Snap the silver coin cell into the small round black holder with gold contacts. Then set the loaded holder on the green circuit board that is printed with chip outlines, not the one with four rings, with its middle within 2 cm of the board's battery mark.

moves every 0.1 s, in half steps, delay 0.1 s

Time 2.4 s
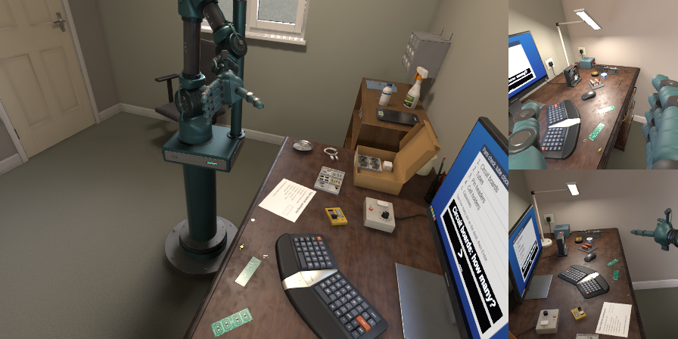C535 R490578432517515403402511485126t500424645i535574647m512574647r488574647l465574647

hold
Ri500503499l500503499
Ri500511495l500511495
Ri500517491l500517491
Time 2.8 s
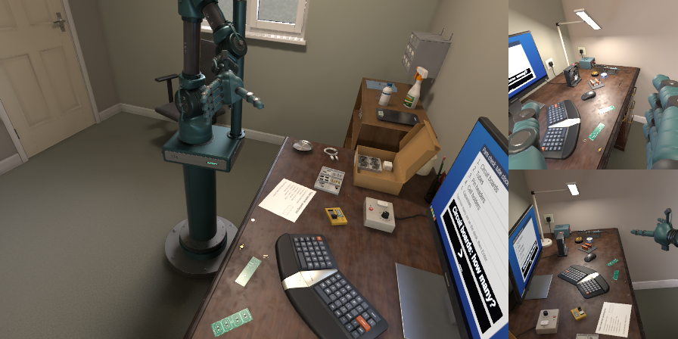C535 R490578432517515403402511485126t500424645i535577645m512574647r488574647l465577645

Ri500519489l500519489
Ri500516489l500516489
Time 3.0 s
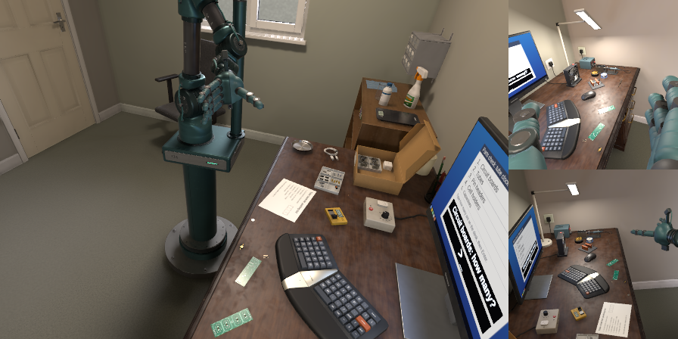C535 R490578432517515403402511485126t500424645i535586641m512574647r488574647l465586641

Ri500512491l500512491
Ri500508493l500508493
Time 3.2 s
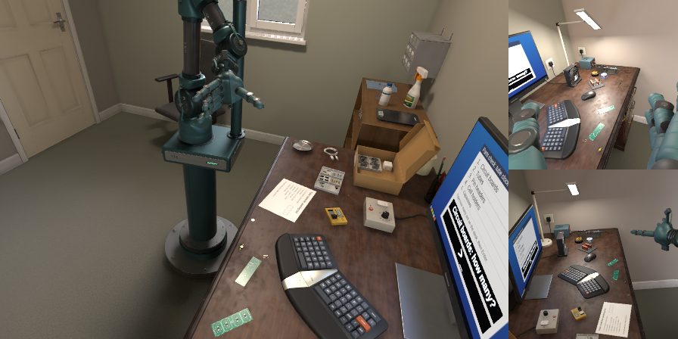C535 R490578432517515403402511485126t500424644i535598633m512574647r488574647l465598633

Ri500505496l500505496
hold
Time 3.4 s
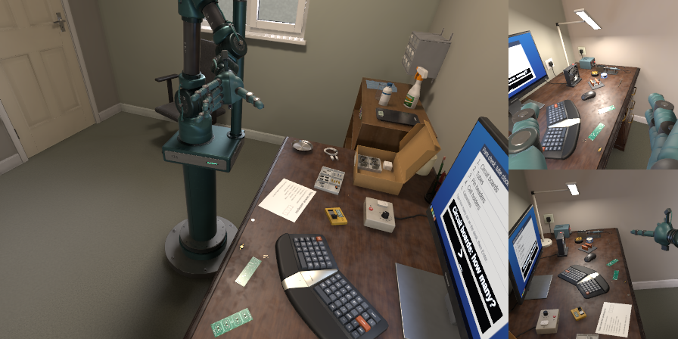C535 R490578432517515403402511485126t500424644i535601630m512574647r488574647l465601630

R502508500504500500500t500504500m500496500r500496500
R506520501508498503500t500507500m500493500r500493500
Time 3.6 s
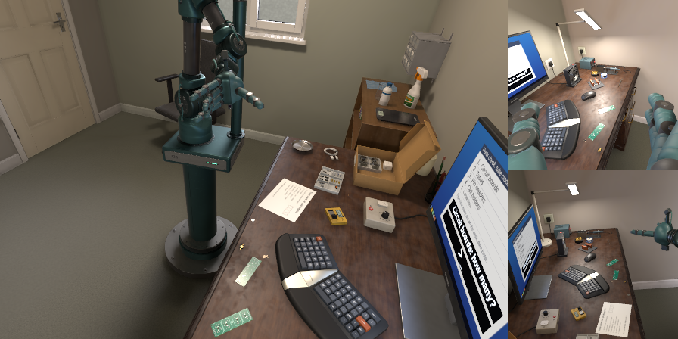C535 R490578432517515403402511485126t500424644i535603629m512573647r488573647l465603629

R510540503516498504500t500510500m500491500r500491500
R514562504524496505500t500510499m500490499r500490499
